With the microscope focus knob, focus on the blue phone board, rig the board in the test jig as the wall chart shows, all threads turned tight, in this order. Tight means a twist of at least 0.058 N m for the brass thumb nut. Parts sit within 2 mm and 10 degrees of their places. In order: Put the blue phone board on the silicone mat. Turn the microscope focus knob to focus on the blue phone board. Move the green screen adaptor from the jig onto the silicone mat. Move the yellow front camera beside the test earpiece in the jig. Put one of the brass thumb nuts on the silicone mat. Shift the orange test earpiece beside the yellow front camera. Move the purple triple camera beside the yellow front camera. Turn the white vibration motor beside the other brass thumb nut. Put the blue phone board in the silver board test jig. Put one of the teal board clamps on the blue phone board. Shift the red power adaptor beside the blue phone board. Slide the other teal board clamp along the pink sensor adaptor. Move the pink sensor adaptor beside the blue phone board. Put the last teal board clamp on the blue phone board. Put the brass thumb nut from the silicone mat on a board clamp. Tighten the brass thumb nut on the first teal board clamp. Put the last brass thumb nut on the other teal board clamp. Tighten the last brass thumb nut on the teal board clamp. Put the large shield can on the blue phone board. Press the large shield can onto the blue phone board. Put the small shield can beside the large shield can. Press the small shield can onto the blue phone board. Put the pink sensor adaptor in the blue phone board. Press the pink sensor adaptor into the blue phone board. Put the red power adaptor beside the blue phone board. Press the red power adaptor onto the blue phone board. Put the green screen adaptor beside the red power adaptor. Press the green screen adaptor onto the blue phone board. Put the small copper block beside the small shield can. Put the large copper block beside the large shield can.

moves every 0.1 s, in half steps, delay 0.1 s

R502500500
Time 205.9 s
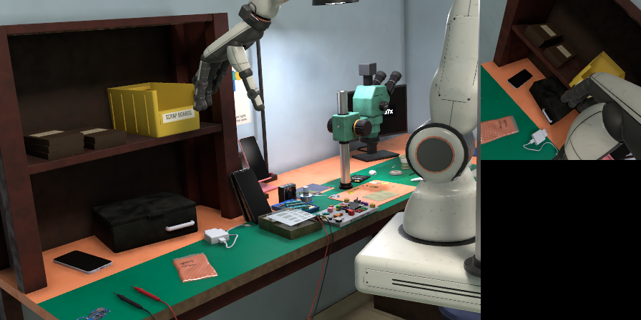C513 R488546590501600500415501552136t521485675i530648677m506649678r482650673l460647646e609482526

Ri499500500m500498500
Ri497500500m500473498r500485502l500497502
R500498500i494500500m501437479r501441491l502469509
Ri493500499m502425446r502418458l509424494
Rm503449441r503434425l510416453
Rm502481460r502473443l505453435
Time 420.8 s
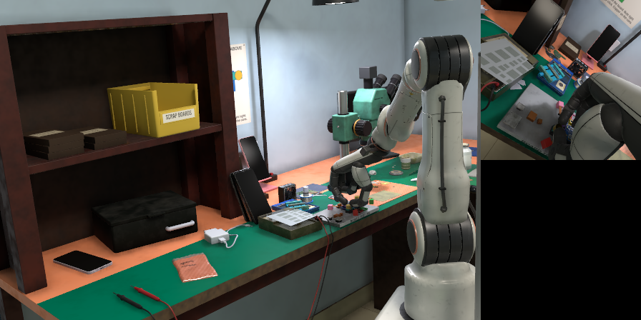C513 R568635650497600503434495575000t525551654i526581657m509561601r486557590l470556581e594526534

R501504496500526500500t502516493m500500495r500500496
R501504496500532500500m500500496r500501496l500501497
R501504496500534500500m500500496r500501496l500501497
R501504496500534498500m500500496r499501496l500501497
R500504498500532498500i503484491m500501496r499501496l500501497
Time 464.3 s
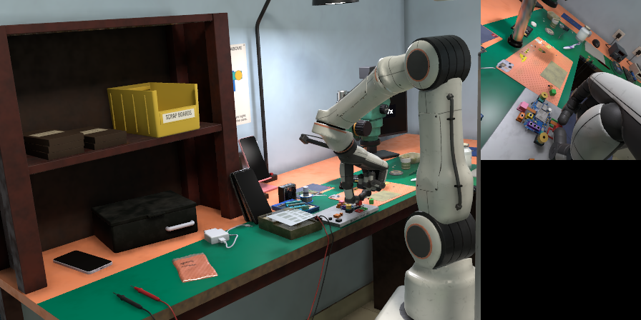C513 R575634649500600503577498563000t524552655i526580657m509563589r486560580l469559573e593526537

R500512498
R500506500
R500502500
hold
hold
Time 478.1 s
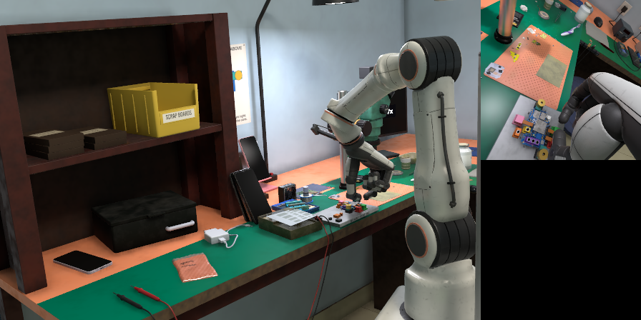C513 R579633654490599497587510549003t524548655i526584657m510561599r486559585l469556578e591527545

R497500503500570484500m500500503r500499506l500501504
R497502503497560485500m500500503
R498504502497546487500m500501503r500499502
R500502500497526493500r500500501l501499501
R502502500498510498500
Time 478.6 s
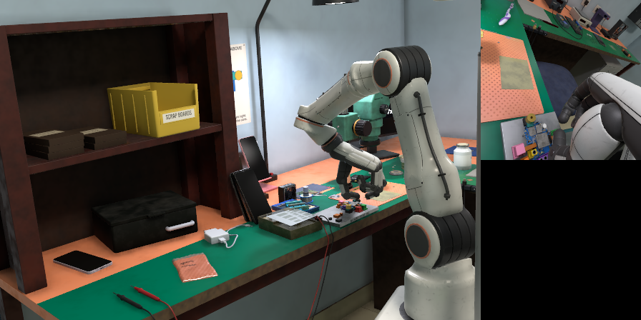C513 R579633655504600501600496494003t524549655i526584657m509561605r486557593l469557583e582532563

Rl501499501
R500500498
R500500498
R500508500
R502516500
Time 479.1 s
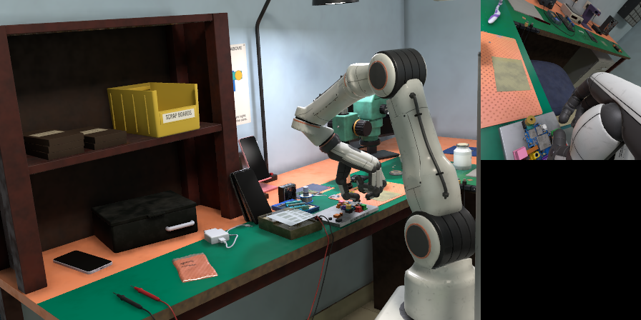C513 R579634655505600500599495489003t524549655i526584657m509562605r486557594l470556584e581533565

R502516500
R502510500
R500508498
R498512498
R498516498
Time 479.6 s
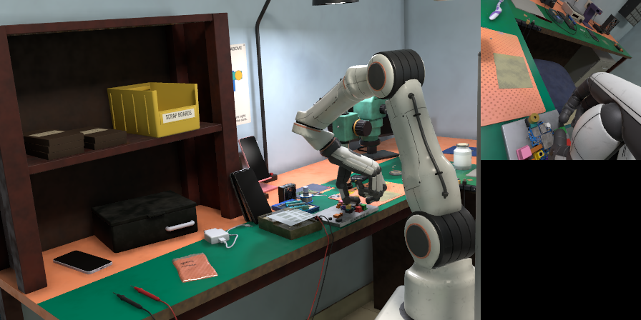C513 R579637655505600500599495489002t524550654i526584657m509562605r486557594l470556584e580533566

R501520496
R501522496t501498504
R501522496t501497505
hold
Rt500495507
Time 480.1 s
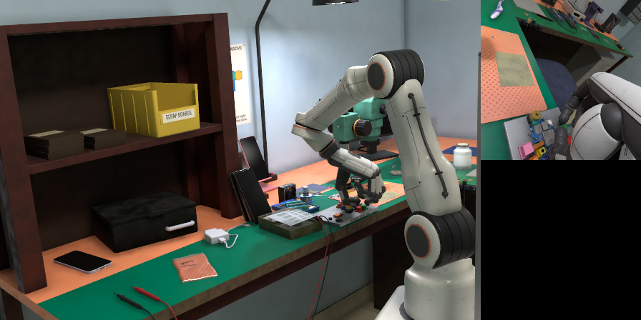C513 R578638655504600501599496490000t524553651i526584657m509562605r486557594l470556584e580533566

Rt500494507
Rt500493508
Rt500492508
Rt500491509
Rt500490509
R505514497
R505506497t501489509
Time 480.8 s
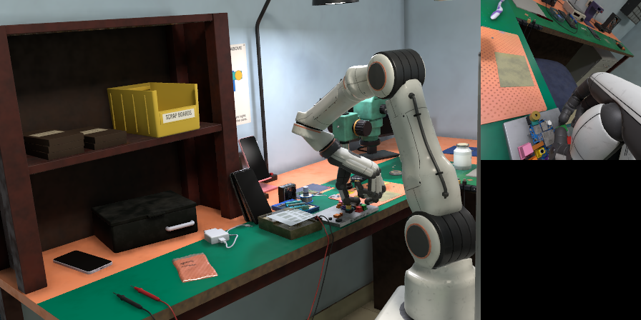C513 R578637655504600501599497490000t524552653i526584657m509562605r486557594l470556584e580533566

R504502499
R502498498t500490506
R500492498t500491504
R500486500
R500482500t500497501
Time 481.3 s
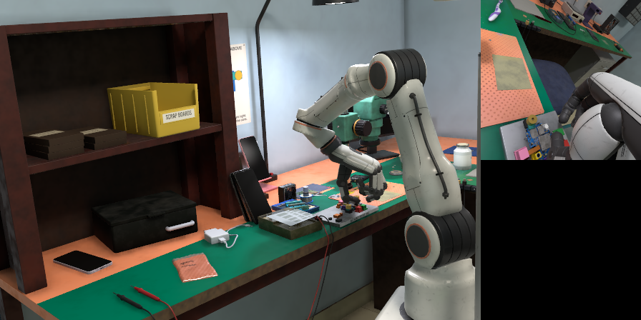C513 R579635655504600500599496489009t525543660i526584657m509562605r486557594l470556584e581533565

R497480497500502498500t500505496
R479478485500516500500t500507495
R461478473498532500500t500506496
R444486465498546500500t500503498
R433496459500552500500
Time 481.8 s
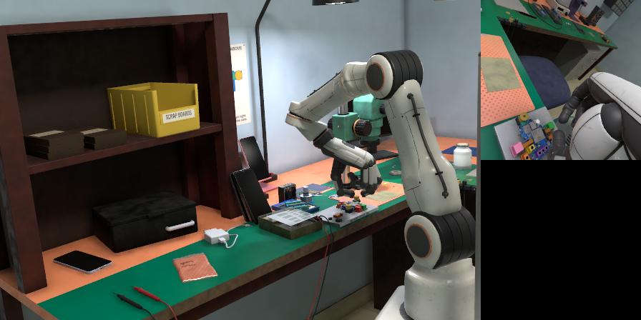C513 R573630651505600499596495473004t525548656i526584657m509562605r486557594l470556584e579534566

R439504462500548502500
R450506468498540502500
R471504481498524502500
hold
R500500498
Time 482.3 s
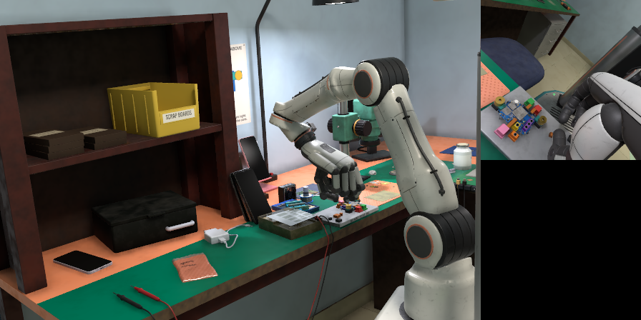C513 R561630644505600498582495442003t525549655i526584657m509562605r486557594l470556584e574538572

hold
R500502498t500502500i500498500
R500518498t500501499i500498499
R500532498500498500500t500504498i500495498m500500497r500500497l500500498
R500534498t500500499i500499499m499500500r500500499l500500501
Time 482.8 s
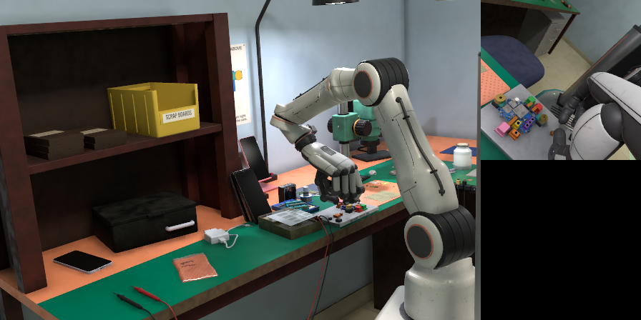C513 R561633644504600497582495443001t525550654i526583656m509562605r486557594l470556584e574538573

R500526498t500503499i500497499m500500499r500500498l500500499
R500518498t500499500i500500501m500500502r500500501l501500501
R500510498t500503499i500497499m500500498r500500499l501500498
Rt500499501i500501501m500500502r500500502l500500501
Rl500500501
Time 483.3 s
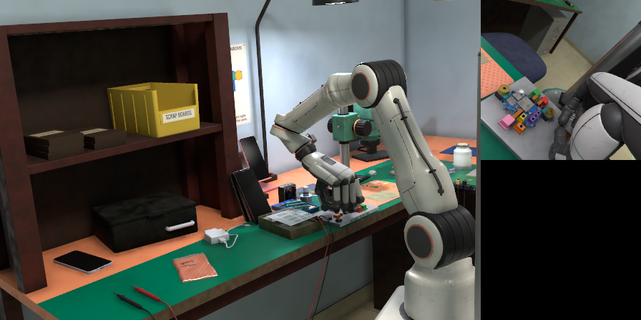C513 R561639643505600497582495443000t525553653i526580656m509561603r486557592l470556583e573539575

hold
hold
Rt500505501i500495500
hold
Rt500505500i501495500
Rt500500499i500499499
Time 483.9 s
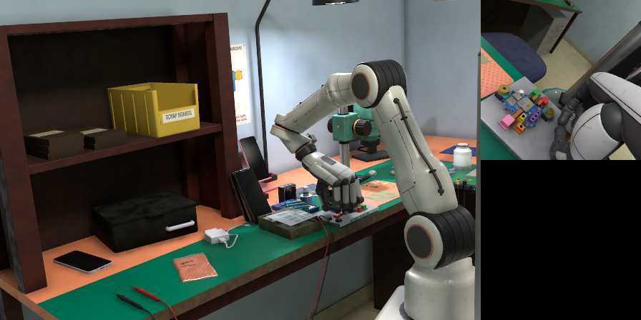C513 R561639643504600497582495443000t525555655i526579657m509561606r486557594l470556584e573539574

R500494500t500503497i500496497m500501499r500500499l501500499
R500484500t501506496i501493496m500500496r500500496l501500496
R502474498t501509495i502491495m500499495
R502466498m500500495r500500496l501501496
R504466501505492507500t501509496m500500495r500500496l501501496
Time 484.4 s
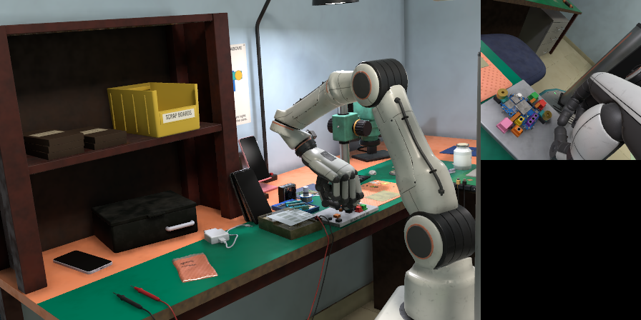C513 R561635643504600497582495443000t524555654i526578657m509561601r486557590l470556581e573538574

R508472502511476517500m500500496r500500496
R516480503513462523500m500500496r500501496l500501497
R517488508513452525500m500500496r500501496l500501497
R518494512509444525500m500500496r500501496l500501497
R517496516504438519500m500500496r499501497l500501497
